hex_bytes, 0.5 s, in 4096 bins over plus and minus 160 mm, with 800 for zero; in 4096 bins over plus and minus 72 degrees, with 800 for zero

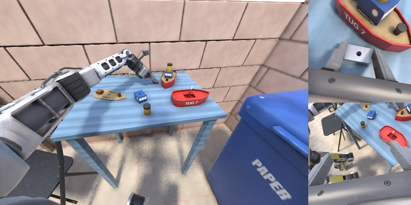R 303 -30 180, -75 60 27, 37 5 93, 110. L 3 289 591, 70 67 25, 33 0 -94, 49. Base. Head 15 39. Camera 314, 0 63 78, 100 0 0

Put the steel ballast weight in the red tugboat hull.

800800800800800800000AB48A25FD8937FB776A4E800800800800800
